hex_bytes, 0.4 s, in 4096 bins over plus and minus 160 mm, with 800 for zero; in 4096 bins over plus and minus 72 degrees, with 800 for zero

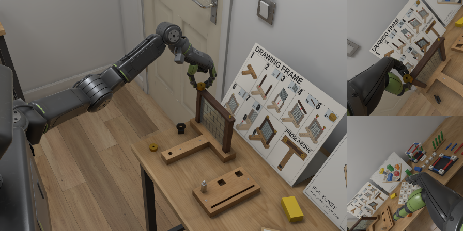R 167 703 342, 17 37 91, 92 26 -28, 96, tips 15 -12 123, 21 106 124, 4 106 125, -13 107 122, -28 104 102. L 85 851 1086, 0 100 0, -99 0 -13, 23, tips 16 -28 124, 24 -66 125, 6 -65 125, -10 -40 58, -21 -40 53. Base. Camera 1052, -1 68 74, 100 1 0

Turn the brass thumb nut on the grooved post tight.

80280280580080080000080080080080080080080080080080080080080080080080680E8117F97FE49BB0D80086C80D8017BD80C8017BE81180280280E800800800800800800
